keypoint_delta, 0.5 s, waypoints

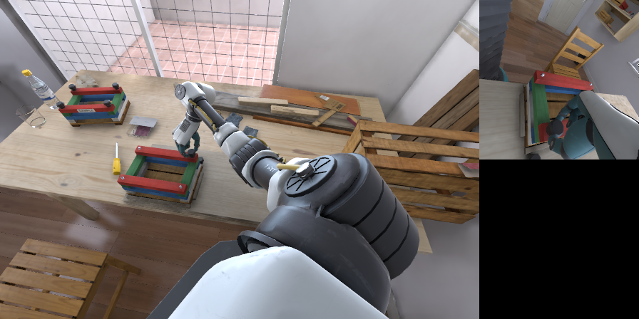R -185 633 496, 1 100 0, -71 1 -70, 13, tips 15 27 124, 16 67 125, 6 43 73, -10 40 66, -22 39 59. Base. Head -51 54. Camera 793, 0 81 59, 100 0 0

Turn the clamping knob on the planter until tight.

R502499499494501471503500528t505529489i504470488m501500494r500500494l501501496 B501500500 E503500
